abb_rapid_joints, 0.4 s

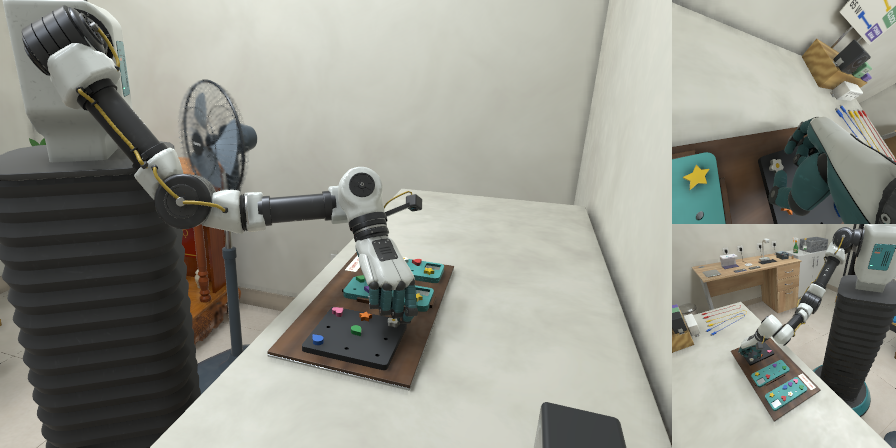R joints 29 17 63 -21 -83 74, 513 -481 35, 0 0 -100, 16 -99 0, 14, tips 17 26 107, 17 67 108, 6 43 74, -10 40 66, -21 39 59. Torso joints 438. Base. Camera 244 -1144 452, 23 91 -33, 97 -25 0
MoveAbsJ [28.9,17.2,63.3,-20.7,-82.5,74.5], vmax, fine, tool0;
g_MoveTo 14.0;
Set_thumb [17.2,26.4,106.6];
Set_index [17.4,67.4,107.5];
Set_middle [6.1,43.4,74.3];
Set_ring [-9.6,40.4,66.1];
Set_little [-21.2,39.1,59.4];
Set_torso [438.0];
Set_base [0.0,0.0,0.0];

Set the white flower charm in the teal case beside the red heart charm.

MoveAbsJ [28.3,17.1,61.9,-20.6,-80.3,75.6], vmax, fine, tool0;
g_MoveTo 14.2;
Set_thumb [17.2,26.1,106.7];
Set_index [17.4,67.7,108.0];
Set_middle [6.1,43.5,74.5];
Set_ring [-9.6,40.4,66.3];
Set_little [-21.5,39.5,59.1];
Set_base [0.1,-0.1,0.0];
